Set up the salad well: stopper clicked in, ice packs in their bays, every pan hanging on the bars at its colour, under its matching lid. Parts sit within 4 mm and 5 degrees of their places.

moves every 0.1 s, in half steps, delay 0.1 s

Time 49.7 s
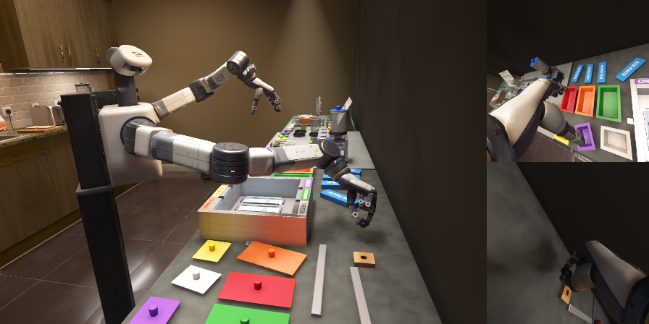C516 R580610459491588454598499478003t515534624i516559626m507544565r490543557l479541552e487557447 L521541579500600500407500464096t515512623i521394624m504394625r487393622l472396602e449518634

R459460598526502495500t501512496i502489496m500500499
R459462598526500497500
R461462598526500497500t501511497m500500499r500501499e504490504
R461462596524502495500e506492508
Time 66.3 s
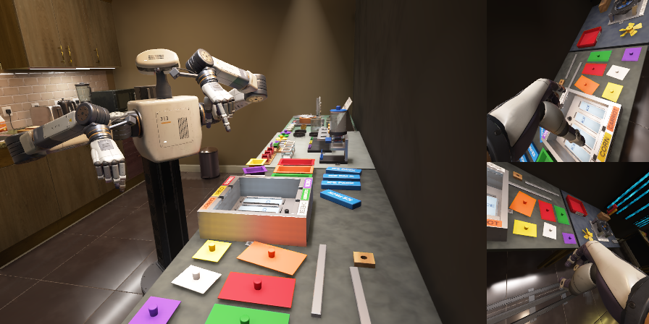C516 R406573462500600500559500419014t515527624i515567625m506544574r490540566l479539559e315550505 L477541495500600500441500581072t515512623i515395624m506457575r490460566l478461560e511518579

hold
hold
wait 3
L515508513500504498500t500494502i500512502
L534518530502508496500t500488502i500517502
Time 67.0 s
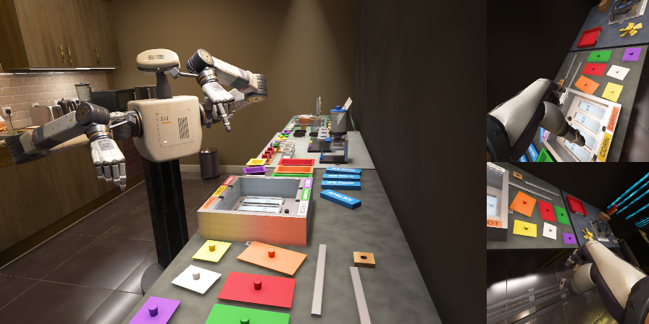C516 R406573462500600500559500419014t515527624i515567625m506544574r490540566l479539559e315550505 L477541495500600500441500581072t515512623i515395624m506457575r490460566l478461560e511518579

L559530549502514496500t500489501i500516501
L573538560502518496500t500489500i500504500
L582542568502520494500t500491499i500503500e574534580
L580540568504520492500t500498500i500505500m500500499e567532584
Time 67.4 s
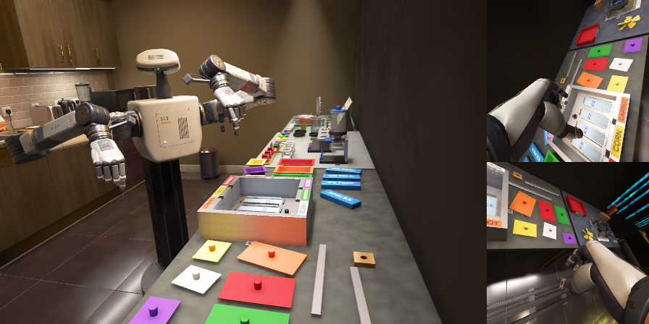C516 R406573462500600500559500419014t515527624i515567625m506544574r490540566l479539559e315550505 L488546504503600501449501586050t515500625i515412626m506457575r490460566l478461560e522523589

L578540568504520492500t500486501i501521499m500500497r500499498l500499498e561534591
L578542568504520494500t500492500i500506500m500500499r500500499l500500499e553536593
L580542568504518494500t501477498i501516498m500500498r500500498l501499498e545538594
L582542568504518494500t500505499i500488500m500500502r500500501l501500501e539538600
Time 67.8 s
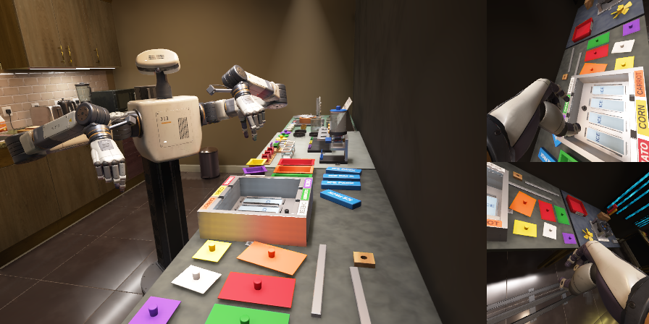C516 R406574462500600500559500419014t515527624i515567625m506544574r490540566l479539559e315550505 L505555519509600502462502592032t515488625i516425625m506457573r490459565l478461558e535530608

L580542568504520494500e532536602
L580542568504520494500i499487500e524534605
L580542568502520492500e516532605
L578542566502518492500
